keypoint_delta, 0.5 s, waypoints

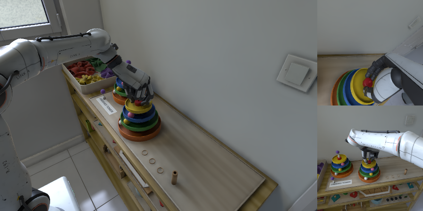R -82 494 684, 0 100 2, 99 0 -17, 28, tips 20 41 176, 34 89 177, 9 90 178, -14 61 80, -31 59 72. Base. Camera 663, 1 61 79, 100 -2 0

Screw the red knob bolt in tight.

R501504503525500514473500480t504517496i499495498m500492497r500500500l501500500 B500500500
